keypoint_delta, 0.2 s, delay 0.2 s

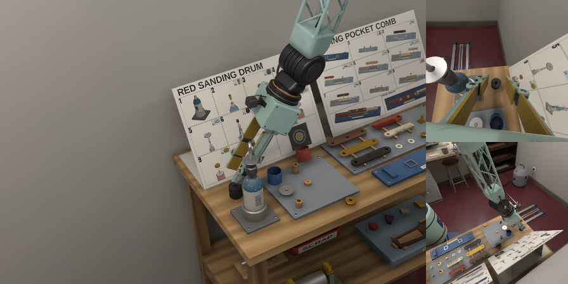R -21 909 1136, -52 84 -10, -20 -1 98, 52. Camera 994, -6 58 81, 100 10 0

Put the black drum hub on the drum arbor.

R499510501502502498501502498
